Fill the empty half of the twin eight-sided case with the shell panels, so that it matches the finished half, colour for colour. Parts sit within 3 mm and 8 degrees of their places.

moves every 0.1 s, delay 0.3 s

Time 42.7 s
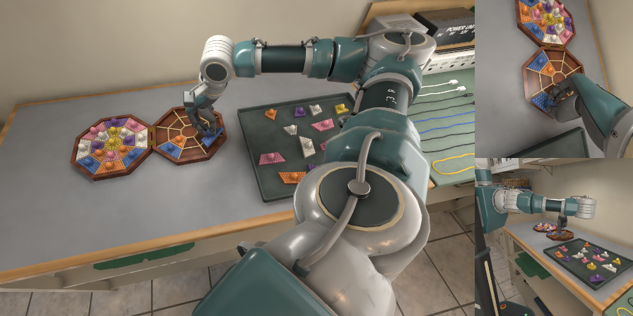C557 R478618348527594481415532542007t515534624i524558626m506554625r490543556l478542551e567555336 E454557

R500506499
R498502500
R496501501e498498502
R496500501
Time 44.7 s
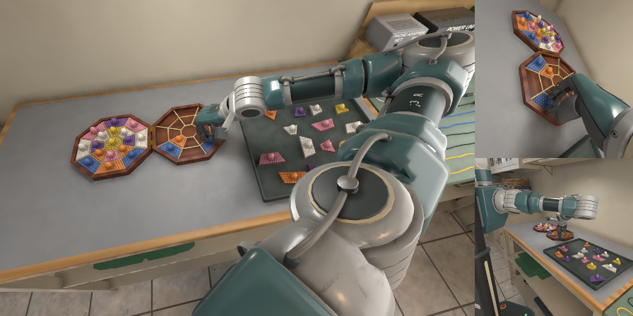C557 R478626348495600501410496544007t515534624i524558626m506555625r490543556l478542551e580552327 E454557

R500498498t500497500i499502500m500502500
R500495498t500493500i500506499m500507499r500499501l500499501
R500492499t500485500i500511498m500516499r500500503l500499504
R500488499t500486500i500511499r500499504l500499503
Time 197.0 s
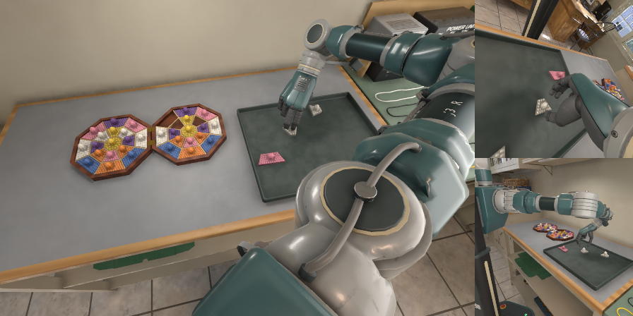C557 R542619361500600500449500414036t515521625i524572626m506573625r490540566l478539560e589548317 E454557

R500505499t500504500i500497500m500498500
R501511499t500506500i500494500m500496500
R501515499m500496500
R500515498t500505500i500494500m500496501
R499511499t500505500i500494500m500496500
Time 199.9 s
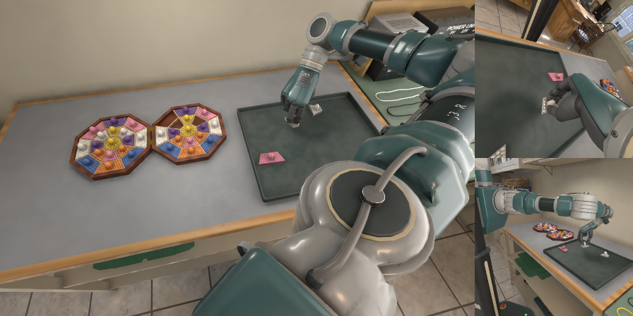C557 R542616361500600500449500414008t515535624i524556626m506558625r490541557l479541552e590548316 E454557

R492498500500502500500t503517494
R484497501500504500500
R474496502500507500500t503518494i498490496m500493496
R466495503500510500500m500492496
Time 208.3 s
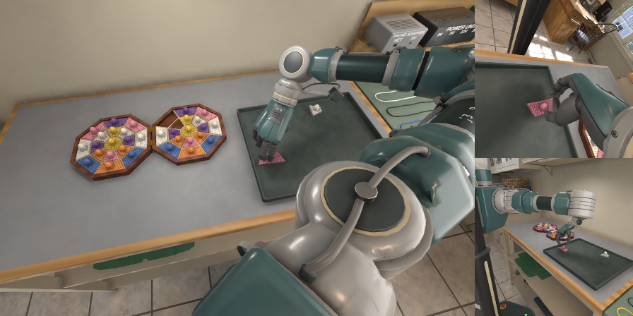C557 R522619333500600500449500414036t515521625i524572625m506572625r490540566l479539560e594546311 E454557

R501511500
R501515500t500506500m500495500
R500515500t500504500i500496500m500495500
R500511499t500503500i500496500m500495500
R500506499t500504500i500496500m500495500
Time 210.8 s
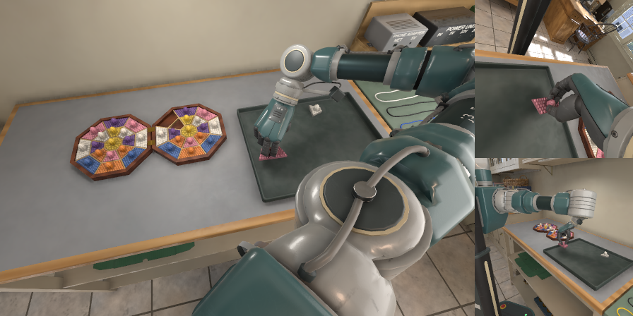C557 R523618334499600500449500414008t515534624i524558625m506558625r491540559l479539554e594546311 E454557

hold
hold
R496499501500503499500r500501499l500501499
R492498502500506500500
R487498505500510500500
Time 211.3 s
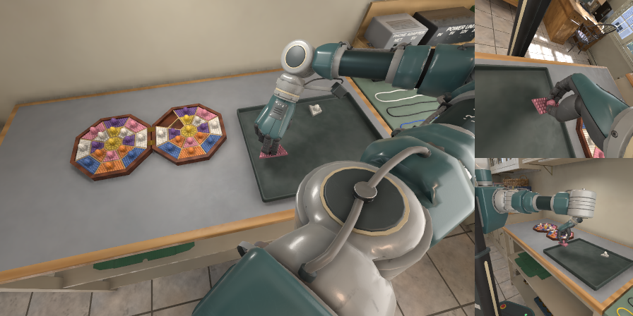C557 R523616334500600500449500414008t515534624i524558625m506558625r490542557l479541552e595546311 E454557

R483497506500513500500
R478496508500516500500
R476496510500519500500
R475496511500520500500
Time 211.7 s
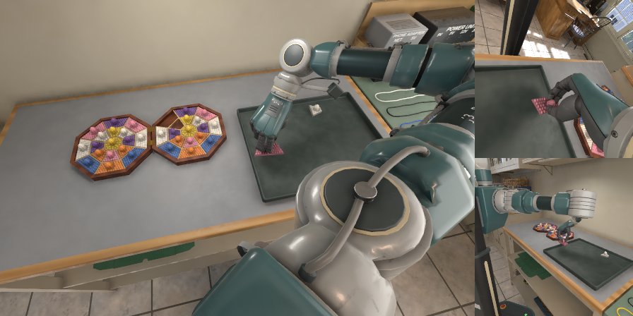C557 R519616335500600500441500419008t515534624i524558625m506558625r490542556l478542551e594546311 E454557

R475497510500520501500t501513496i498494498m500492496r500501499
R474496510500520501500t501515495i498493498m500491496
R474496510501521501500t501517494m500490495
R474497510501521501500i499492497
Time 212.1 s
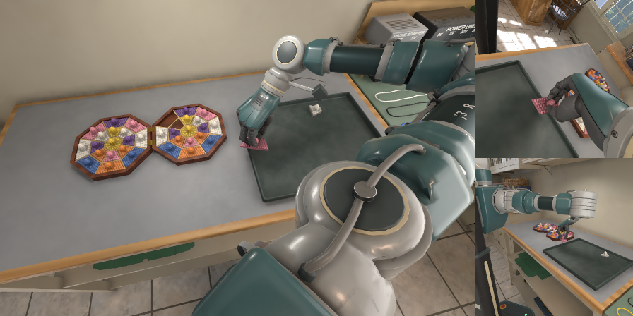C557 R510614340501600499422500438008t515534624i524558625m506558625r490542556l478542551e592546314 E454557

R475497510501520501500
R475497510501520502500
R475497510502520503500
R476498509502520504500
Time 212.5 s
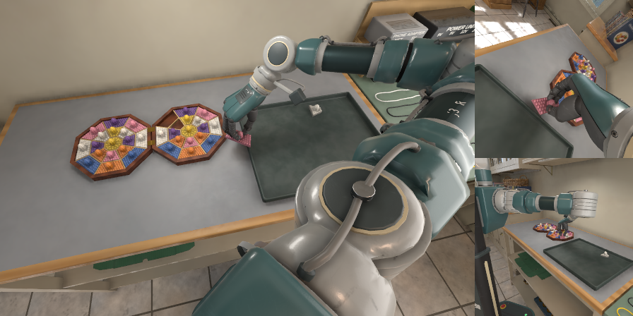C557 R499614344500600500407500463008t515534624i524557625m507558625r490543556l478542551e590547317 E454557

R476498509503520504500
R476498509503520505500
R476498509503520505500
R477499509502519506500
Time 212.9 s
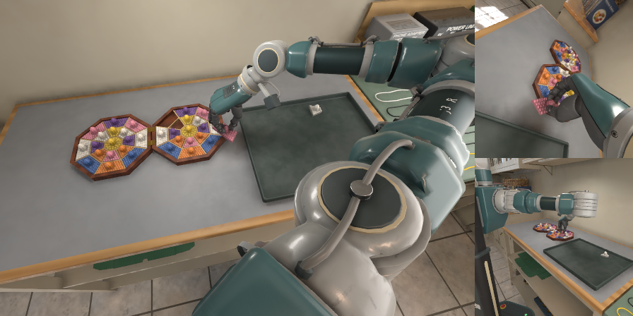C557 R489613349496600502401497490008t515534624i525557625m507558625r490543556l478542551e587548320 E454557

R476500508502519507500
R476500508502519507500
R476500508502519507500
R477501509501519507500
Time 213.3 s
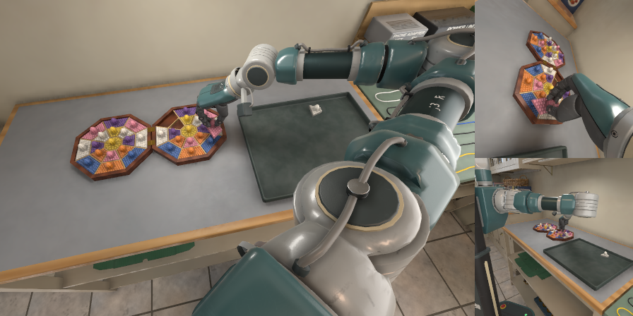C557 R479613354491599507402489517008t515534624i525557625m507558625r490543556l478542551e584549323 E454557

R477501509501520508500
R477501509501520508500
R476501509501519508500e479507516
R476501509500519508500
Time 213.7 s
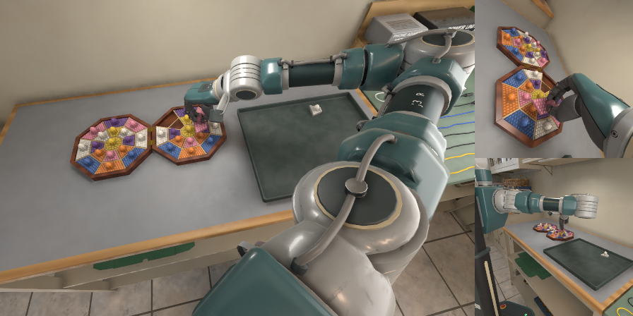C557 R469613358484598512411480542008t515534624i525557625m507558625r490543556l478542551e579551328 E454557

R476500510500519509500
R476502509499519508500t501515495i498495498
R476503509498519508500t501512497i498496499m499492496
R475502509497519507500t501513496m499491496
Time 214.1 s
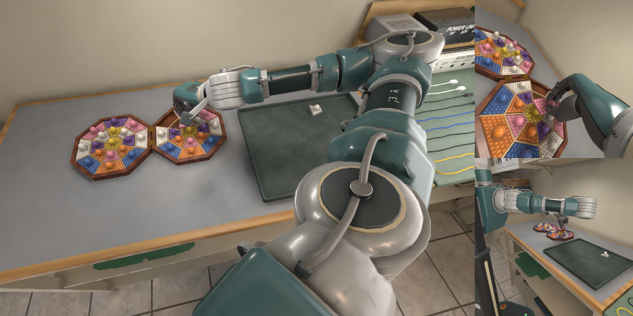C557 R460614362477596518429471564008t515534624i525557625m507558625r490543556l478542551e571555334 E454557

R476503509497519507500t501512497
R478502508497517506500t501513496
R483502506497514504500t501512496m499492496
R488501505498510503500t500512496
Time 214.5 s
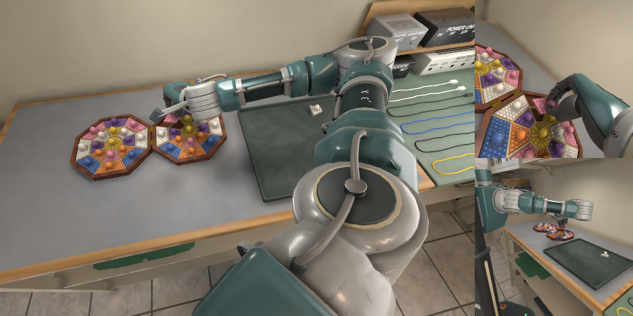C557 R450615367473594521451467581009t516534624i524558625m507558625r490543556l478542551e559560340 E454557

R491500503499507502500
R495500501
R497499500500502500500
hold
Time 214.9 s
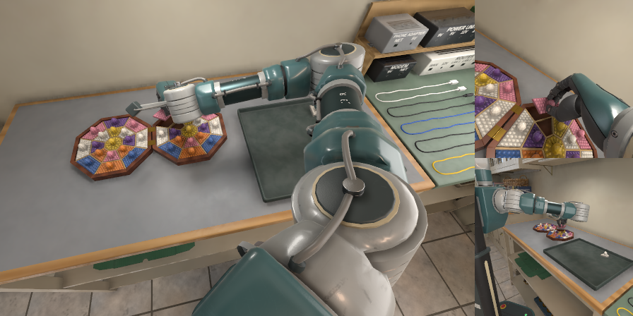C557 R443616370471593523469468590009t516534624i524558626m506557625r490543556l478542551e548565343 E454557

hold
hold
R500507499501499500500
R501514499502498500500
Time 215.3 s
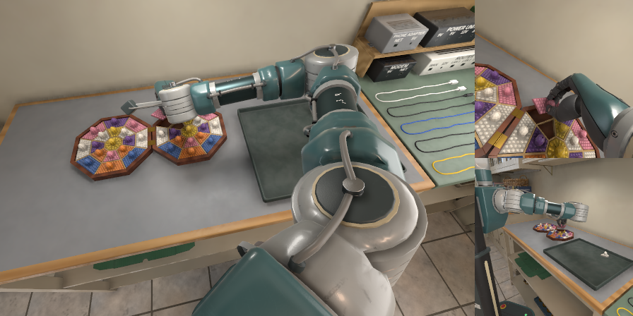C557 R442616370471593523472468591009t516534624i524558626m506557625r490543556l478542551e545566344 E454557

R501518499
R500515499e500502500
R500510499
R500505498t499512496
R502503497
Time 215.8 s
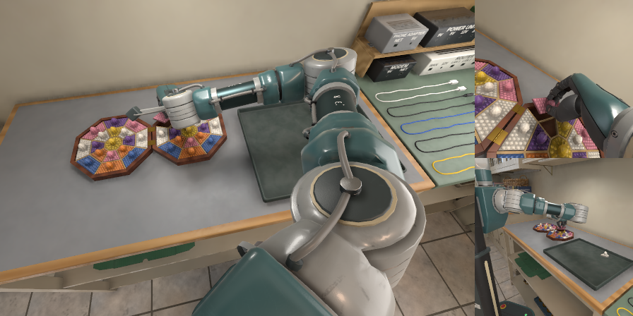C557 R442621371471593524470467590009t516534624i524558626m506557625r490543556l478542551e545568343 E454557

R504501496
R504500496
R503500497499500499500
R501500499496500494500
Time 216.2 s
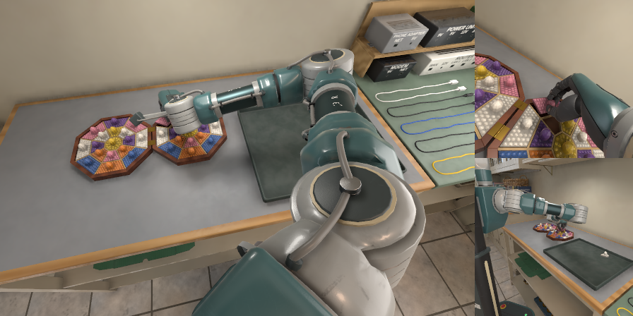C557 R442624370471593524470467589009t515534624i524558625m506557625r490543556l478542551e545568343 E454557

R499500501493500489500
R496501502491500486500t499513496
R496502502490500485500t499514496i499494498m500491496
R495503502490500485500t499516495i499493498
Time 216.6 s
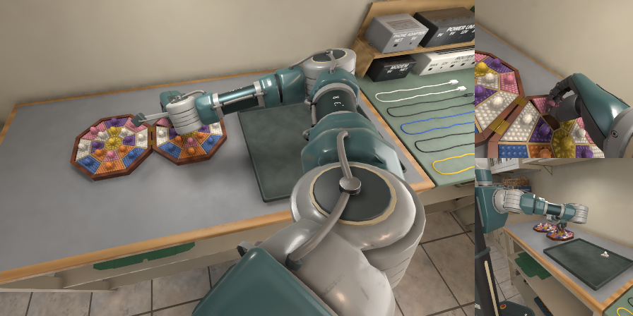C557 R443625370474594522469470590008t515534624i524558626m506557625r490543556l478542551e545568343 E454557

R496502501492500487500t499514496i499494498
R497501500495500492500t498512496i499495498m499491496
Rt498511496m499492496
hold
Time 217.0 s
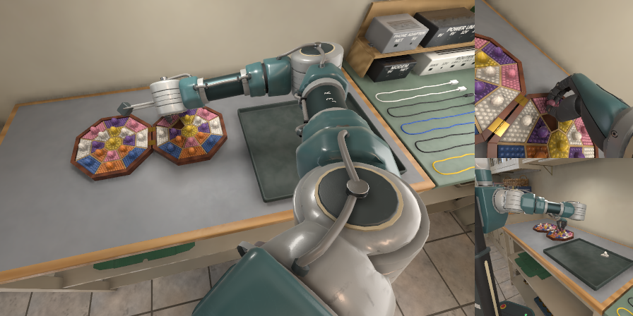C557 R443626371493599509465489593008t515534624i524558626m506558625r490543556l478542551e538566345 E454557

hold
R500499499t499508498i499497499m500494497
R500498499t500503499i500499499m500498499
Rt500499500i500501500m500501500
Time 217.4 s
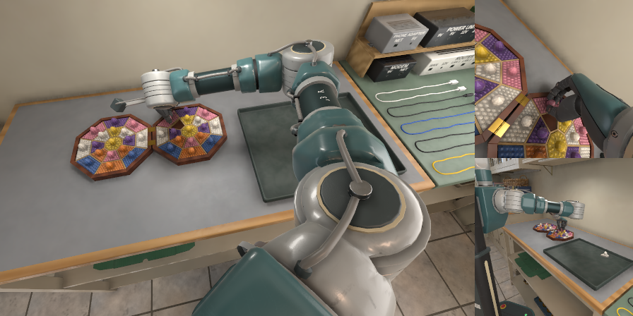C557 R442626371500600505464496593008t515534624i524558625m506557625r490543556l478542551e534565346 E454557

Rt500499500i500501500m500501500
R500498499t500499500i500502500m500502500
R500497499t500498500i500503500m500503500
R500495499t500495500i500507500m500507500r500499501l500499501
